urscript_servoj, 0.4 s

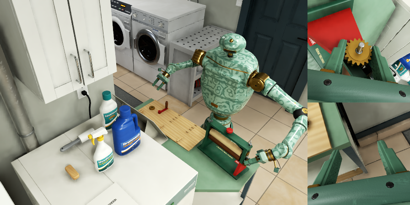R joints -51 19 50 127 -129 45 -29, 239 -529 877, 74 -17 -65, -21 -98 1, 62. L joints 4 76 -12 87 -65 58 26, 470 445 916, 50 -62 -60, 71 -10 70, 41. Torso joints 328. Base. Camera 1540 708 2098, -57 -55 -61, -70 71 1
servoj([-0.8987, 0.3325, 0.8750, 2.2092, -2.2565, 0.7941, -0.5064]) # right
rq_move(112) # right
servoj([0.0661, 1.3335, -0.2025, 1.5245, -1.1352, 1.0108, 0.4478]) # left
rq_move(161) # left
set_torso([0.328])
set_base([0.000, 0.000, 0.0000])

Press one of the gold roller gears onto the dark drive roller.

servoj([-0.8978, 0.3365, 0.8754, 2.2013, -2.2479, 0.7921, -0.5112]) # right
servoj([0.0774, 1.3260, -0.2171, 1.5420, -1.1446, 1.0104, 0.4621]) # left
rq_move(183) # left
set_base([0.000, 0.000, 0.0002])
